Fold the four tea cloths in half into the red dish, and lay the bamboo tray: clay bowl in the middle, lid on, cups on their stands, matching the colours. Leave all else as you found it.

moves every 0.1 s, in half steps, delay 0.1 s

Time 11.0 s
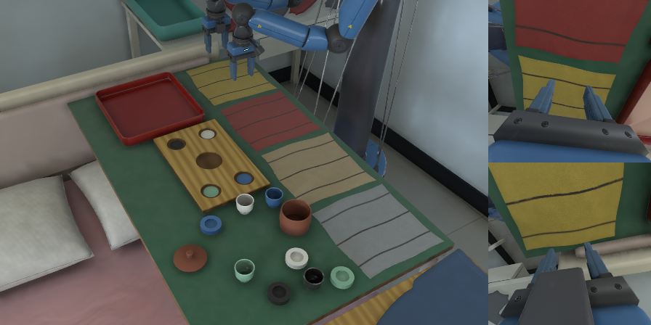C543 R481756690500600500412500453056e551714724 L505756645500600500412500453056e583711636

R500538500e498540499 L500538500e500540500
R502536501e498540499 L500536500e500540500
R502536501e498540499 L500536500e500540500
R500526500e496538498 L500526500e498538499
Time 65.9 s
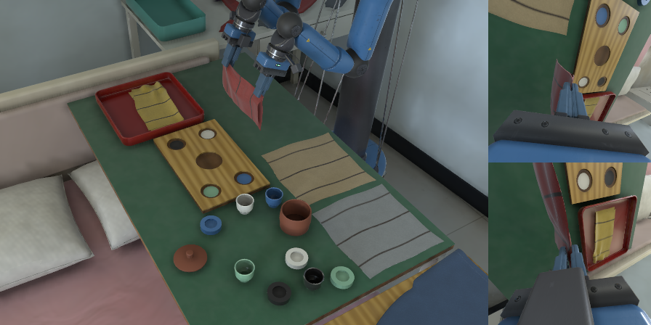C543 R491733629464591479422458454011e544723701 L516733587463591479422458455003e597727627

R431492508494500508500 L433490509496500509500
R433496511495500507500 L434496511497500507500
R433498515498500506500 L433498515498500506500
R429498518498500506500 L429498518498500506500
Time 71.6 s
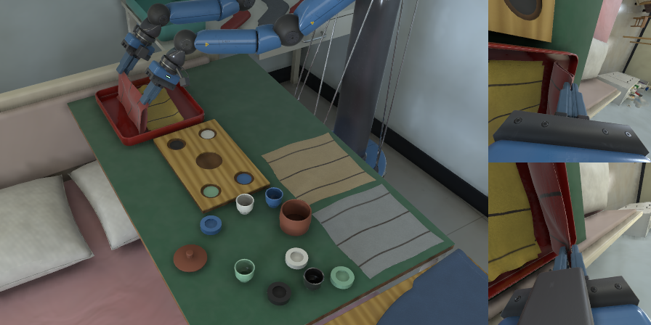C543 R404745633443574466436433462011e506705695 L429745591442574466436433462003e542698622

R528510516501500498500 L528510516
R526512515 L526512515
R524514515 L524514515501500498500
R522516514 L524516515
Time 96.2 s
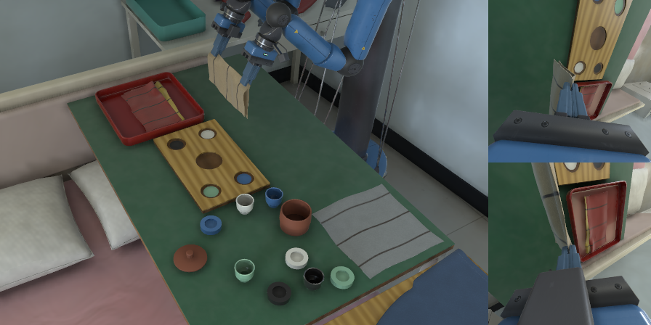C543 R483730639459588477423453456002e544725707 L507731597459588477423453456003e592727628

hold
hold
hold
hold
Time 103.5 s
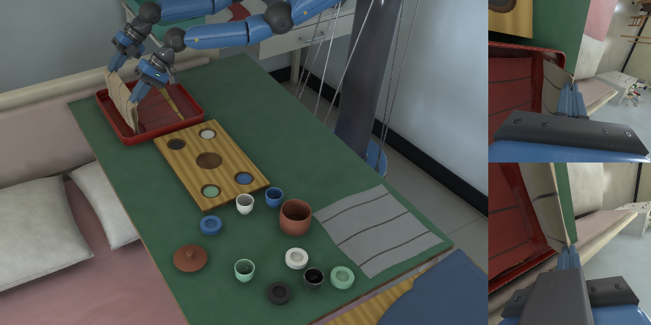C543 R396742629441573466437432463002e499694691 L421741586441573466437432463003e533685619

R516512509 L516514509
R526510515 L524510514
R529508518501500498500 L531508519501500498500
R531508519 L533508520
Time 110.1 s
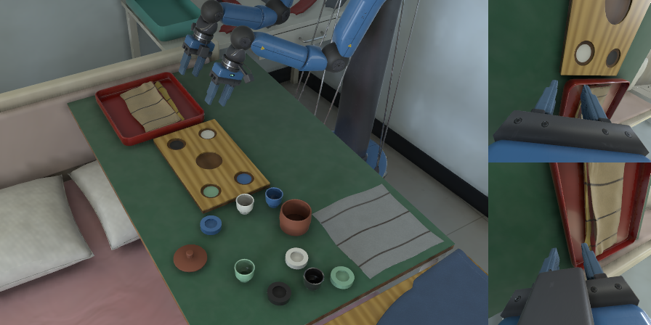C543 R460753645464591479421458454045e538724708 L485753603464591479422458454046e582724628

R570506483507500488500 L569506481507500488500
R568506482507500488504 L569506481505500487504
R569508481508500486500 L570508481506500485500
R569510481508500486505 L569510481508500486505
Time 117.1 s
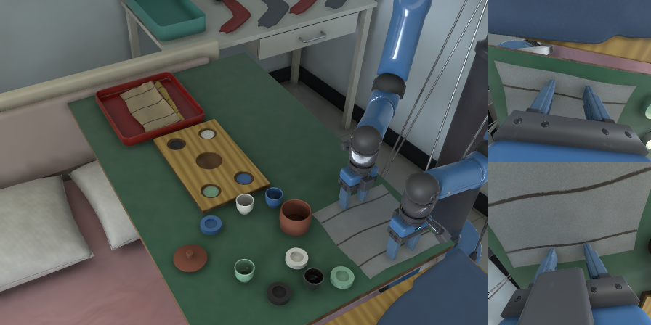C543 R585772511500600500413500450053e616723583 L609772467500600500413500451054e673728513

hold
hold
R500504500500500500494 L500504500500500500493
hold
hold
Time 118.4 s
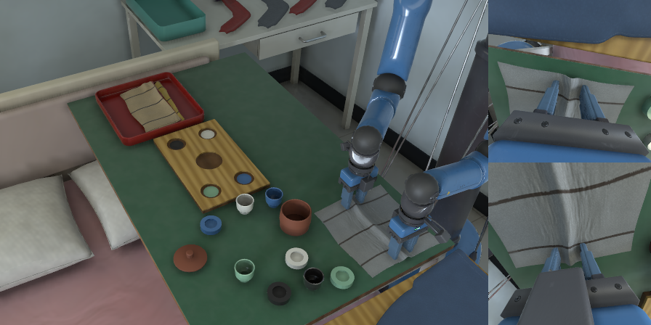C543 R585772511500600500413500450040e616723583 L609772467500600499413500451041e673728513

hold
hold
hold
R500504500500500500492 L500504500500500500493
hold
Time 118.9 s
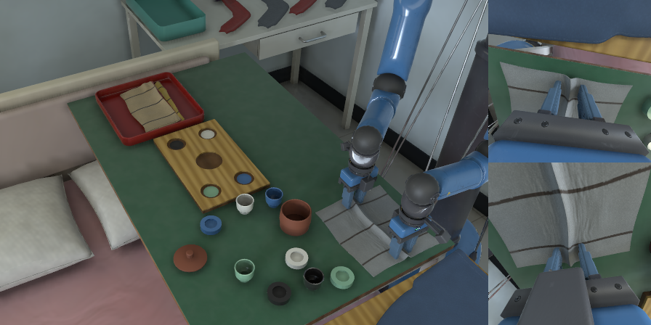C543 R585772511500600500413500450035e616723583 L609772467500600500413500451034e673728513

hold
hold
R500504500500500500493 L500504500500500500493
hold
hold
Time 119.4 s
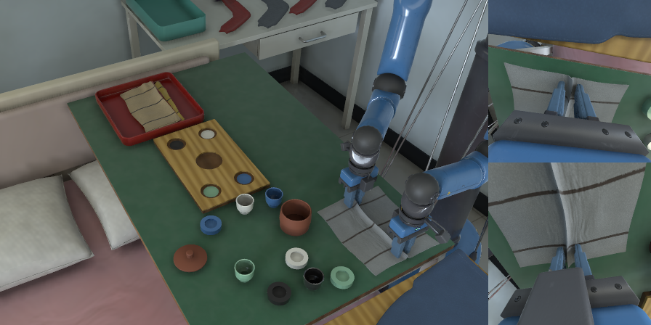C543 R585772511500600500413500450021e616723583 L609772467500600500413500451021e673728513

hold
R500504500500500500493 L500504500500500500493
hold
hold
R498504499500500500494 L500504500502500501494
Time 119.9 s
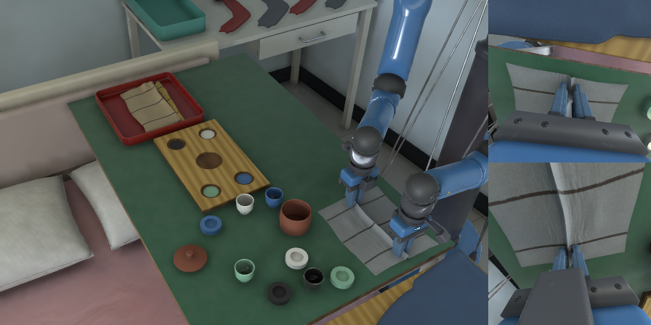C543 R585772511499600500413500450014e616723583 L610772467500600499413500451015e673728513

hold
hold
R500504500500502500495 L498504499500500500495
hold
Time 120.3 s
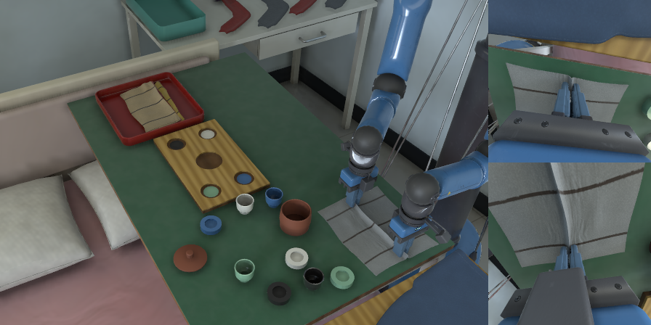C543 R585772511499600500413500450007e616723583 L610772467500600500413500451008e673728513

hold
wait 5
R500500500 L500498500
R500494500 L500492500
R500486500 L500486500499500502500
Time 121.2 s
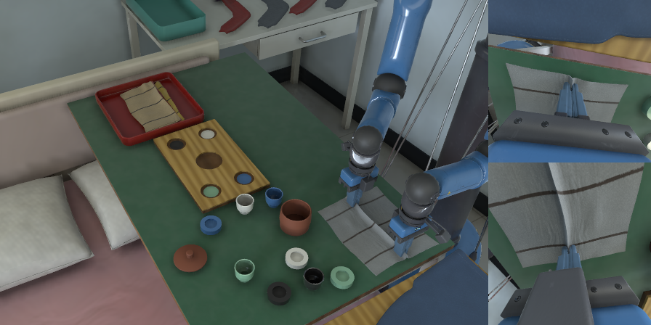C543 R585772511499600500413500451002e616723584 L610772467500600500413500451003e673728513

R500482500497498501500 L500482500
R500478500 L500478500499500502500
R499476502499500502500 L500476500
R500474500 L500474500499500502500
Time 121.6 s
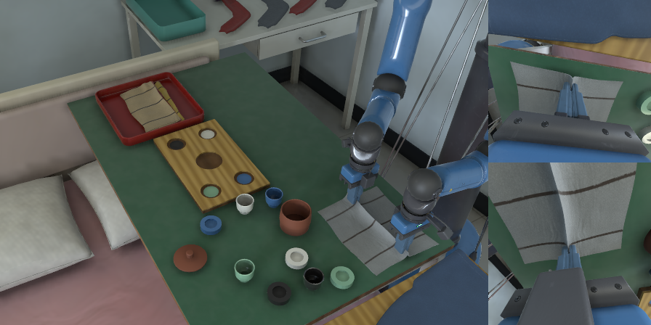C543 R585768511499600499413499450002e616723584 L609768467498600499413498451003e673728513

R500472500498500504500 L498472499497500503500
R498468499497500507500 L498470499496500505500
R496466498496500509500 L498466499496500509500
R496462498493500512500 L496462498493500512500
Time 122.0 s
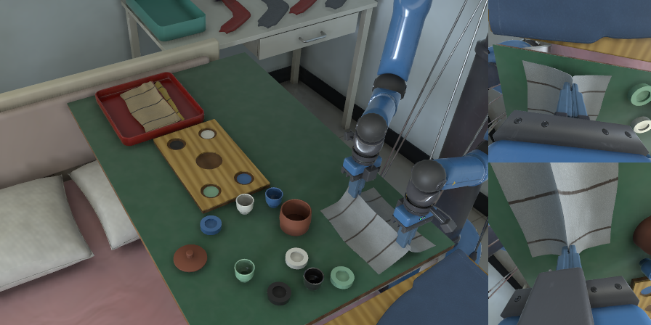C543 R585762510496600497413495451002e617723584 L609762467496600497413495451003e673728513

R494460500492500514500 L494458500492500514500
R492458499491500516500 L492456499491500516500
R490456498491500516500 L490458498491500516500
R489460500491500516500 L490460498491500516500
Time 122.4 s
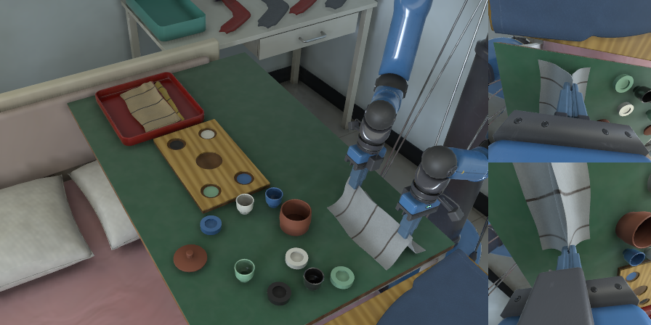C543 R583753510485599492414483451002e618724585 L608753467485599492414483452003e675728515

R487464499492500514500 L489462500492500514500
R484466502493500512500 L486466503493500512500
R481466505495500511500 L480468507494500510500
R476470510496500509500 L474470511494498508500
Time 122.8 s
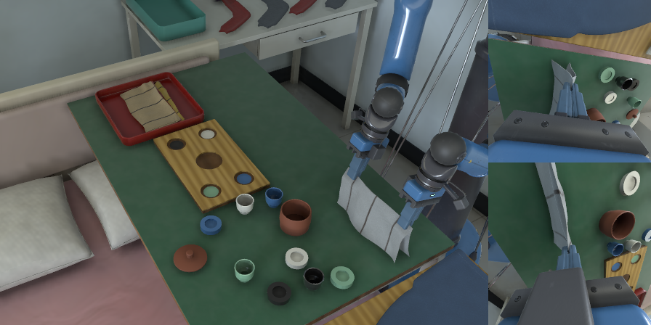C543 R580744510475596485417471453002e619724586 L605744467475596486417471453003e676728515

R470472514494500508500 L471472512496498509500
R465474516494500508500 L467474517496500509500
R463474517496498509500 L464474520497500507500
R459476520497498507500 L461476521495500507500
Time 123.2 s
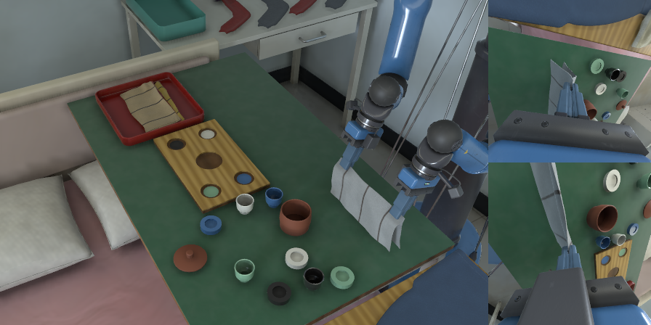C543 R574738513469593482419464454002e618724587 L599738470468593482419464453003e674728514

R458480522497500507500 L461480521495500507500
R458482522497500507500 L461482521497500507500
R461484521497500507500 L463484521497500507500
R464486520495500507500 L466486520497500507500
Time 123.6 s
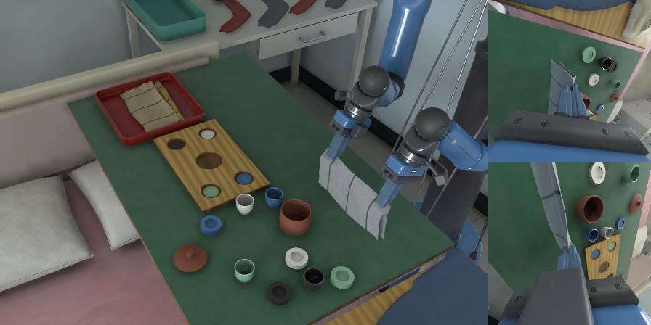C543 R565733517464591479422458454002e616724589 L590733474464591479421458455003e670728513

R466490518496500505500 L466488518498500506500
R470492516498500506500 L470490516498498504500
R476492512 L475492513498498504500
R486494507 L486496507
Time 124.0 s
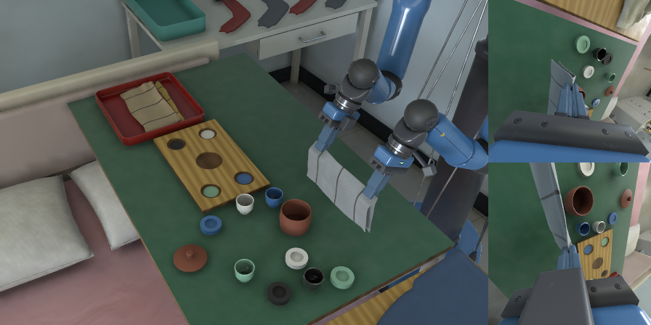C543 R557731521460589477423454455002e615725591 L583731478461589477423454455003e666727513

hold
hold
hold
hold
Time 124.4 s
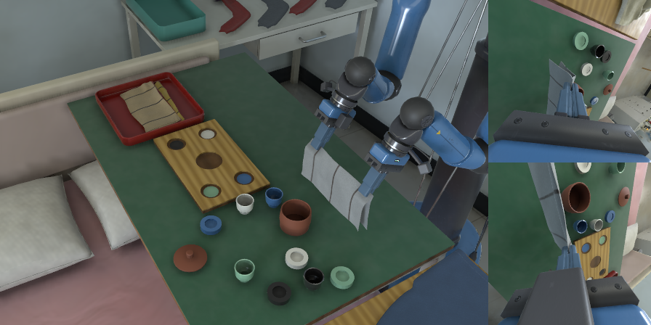C543 R556730522460588477424453455002e614725591 L581730479460588476424453455003e665727513

hold
hold
R500500500
hold
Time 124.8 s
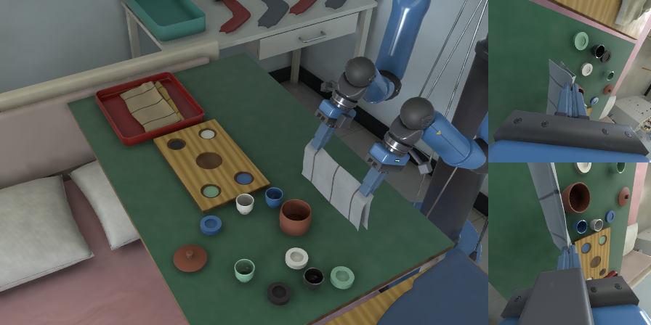C543 R556730522460588477424453455002e614725591 L581730479460588476424453455003e665727513

hold
hold
hold
hold
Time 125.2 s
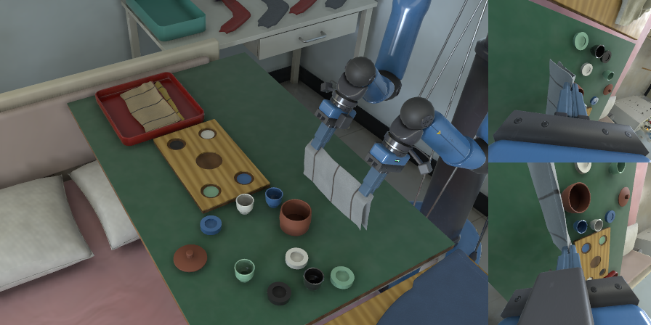C543 R556730522460588477424453455002e614725591 L581730479460588476424453455003e665727513

hold
hold
B500497500
B501491499
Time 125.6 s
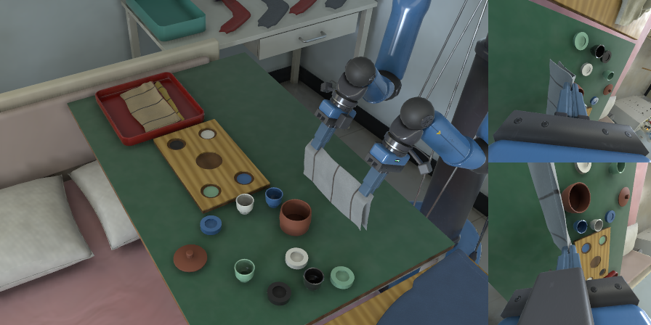C543 R556730522460588477424453455002e614725591 L581730479460588476424453455003e665727513

B501483499
B502476499
L497498507498500499500 B502469498
B503462497
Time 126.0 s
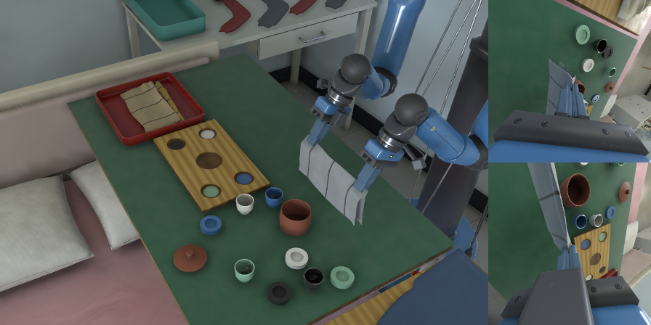C543 R552730528459588477424453455002e611725597 L577730485459588477424453455003e661727518

B503456498
B504452498
B504447497
B504442496
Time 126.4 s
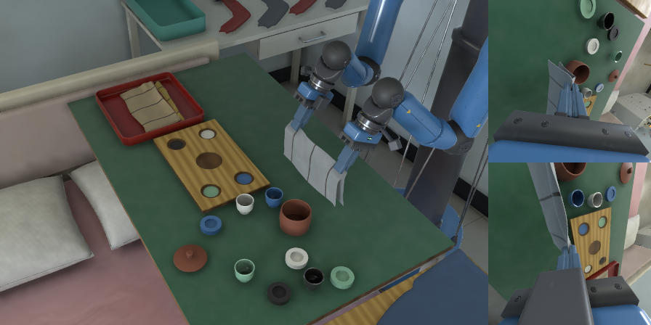C543 R541730545459588477423453456002e601725613 L566730502459588477424453456003e651727535

B504439496
B504437496
B505435496
B505433496
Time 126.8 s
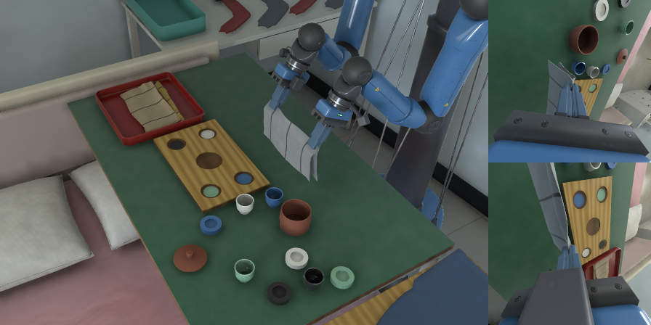C543 R527730570459588477423453457002e587725637 L551730526459588477423453457003e636727558

B505433496
B504434497
B505435497
B505437496
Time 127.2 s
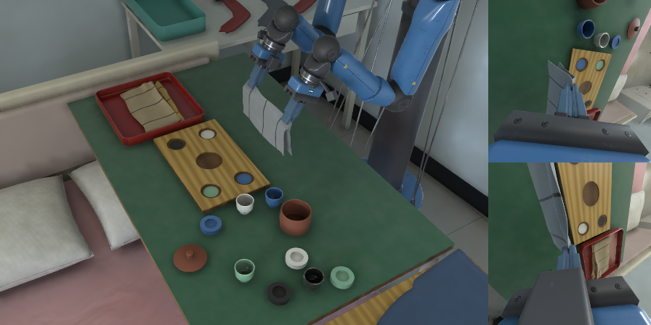C543 R511730597459588478422453458002e572725663 L535730553459588477422453458003e620727583

B504441496
B503445497
B504449497
B504454497
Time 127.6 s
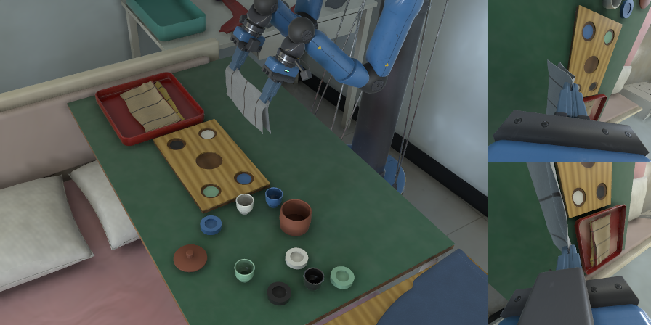C543 R497731621459588478422453459002e559725687 L520730577459588478422453458003e606727607

B503460497
B502465498
B502472499
B502479499
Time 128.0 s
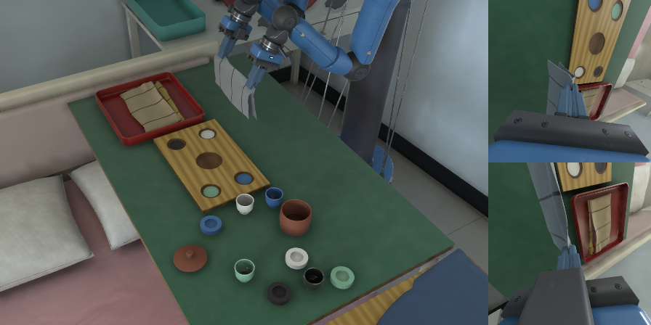C543 R487731638459588479421453459002e550725703 L510730594459588478422453459003e596727623

B501486499
B500493499
hold
hold
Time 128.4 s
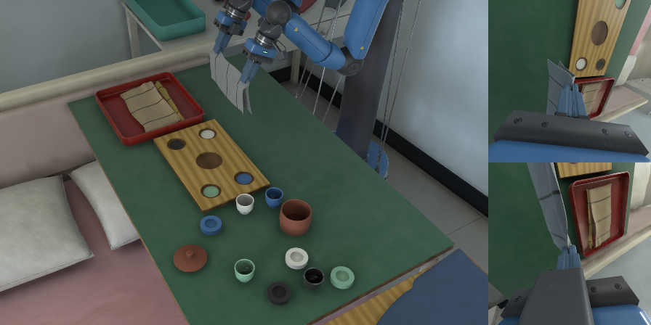C543 R484730645459588479421453460002e547725710 L507730600459588478422453459003e593727629

hold
hold
hold
hold
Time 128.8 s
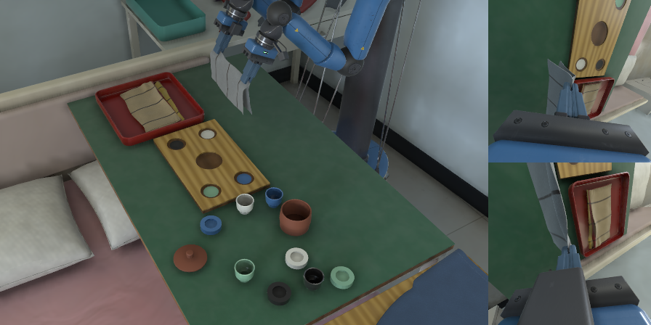C543 R484730644458588479421453460002e547725709 L507730600458588478422453459003e593727629

hold
hold
hold
R487498502 L487498502
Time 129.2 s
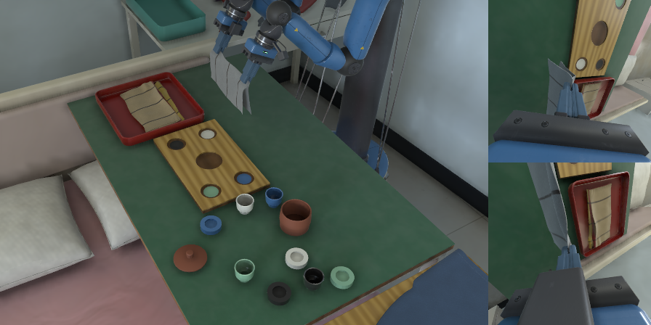C543 R484730644458588479421453460002e547725710 L507730600458588478422453459003e593727629

R471498505499500502500 L473498505499500502500
R463498504 L464498506
R458498504499498504500 L460496505499498504500
R452496504 L456496506
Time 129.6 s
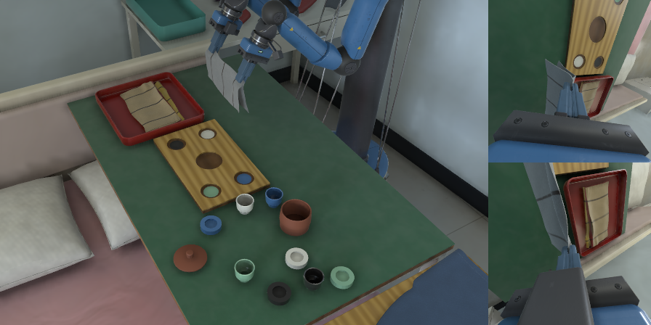C543 R479730645458588479422453460002e545724709 L502730601458588478422453459003e589726628

R449496506497498503500 L451496506497498503500
R445496506497498503500 L447496505497498503500
R439496504 L445498506499500504500
R438498502499498504500 L441498505499498504500
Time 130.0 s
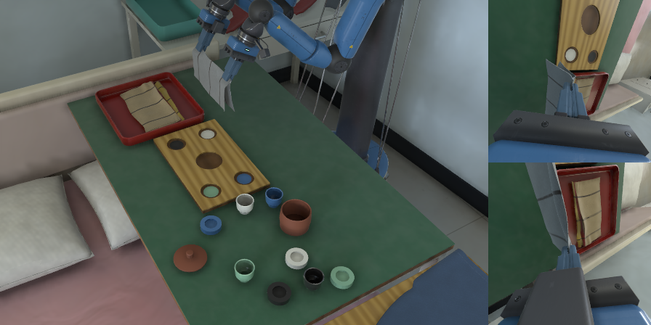C543 R467730646456587476424450459002e540723708 L491729602456587476424450459003e581724628

R436498501498498506500 L439496504498498506500
R434496500496498505500 L438496502498498506500
R434496500496498505500 L437498499498498506500
R433498498498498506500 L436498496496498505500
